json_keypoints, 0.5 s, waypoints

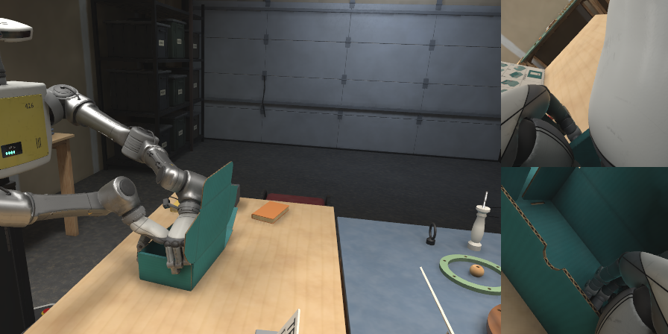R 657 -106 22, -1 -13 -99, 97 25 -4, 66, tips 12 10 134, 25 93 136, 6 92 135, -11 92 132. L 755 -156 53, 16 -14 -98, -6 99 -15, 10, tips 16 -30 122, 19 -63 122, 7 -50 71, -11 -44 68. Base. Camera 1142 -935 601, -25 92 -29, 96 27 4
{"right": {"points": [658.7, -90.8, 140.8, 615.7, -116.5, 23.6, 698.5, -95.1, 19.9], "thumb": [12.0, 10.2, 133.8], "index": [24.9, 92.6, 135.6], "middle": [6.3, 91.5, 134.8], "ring": [-11.0, 91.7, 131.5]}, "left": {"points": [734.9, -139.2, 170.2, 753.6, -141.5, 50.8, 755.4, -171.2, 55.4], "thumb": [16.3, -30.0, 121.8], "index": [18.9, -63.1, 122.3], "middle": [6.8, -49.6, 70.9], "ring": [-10.9, -43.6, 68.4]}, "base": [0.0, 0.0, 0.000]}

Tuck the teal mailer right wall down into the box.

{"right": {"points": [662.3, -92.1, 137.3, 620.1, -117.5, 20.2, 700.9, -96.6, 16.4], "thumb": [12.3, 10.0, 133.8], "index": [25.3, 88.3, 135.8], "middle": [6.2, 90.9, 134.8], "ring": [-10.9, 92.4, 131.4]}, "left": {"points": [739.0, -140.6, 166.2, 757.7, -147.9, 47.5, 758.9, -167.6, 50.5], "thumb": [17.1, -39.5, 121.1], "index": [18.9, -63.2, 122.1], "middle": [6.7, -46.9, 77.0], "ring": [-10.9, -44.3, 69.0]}}
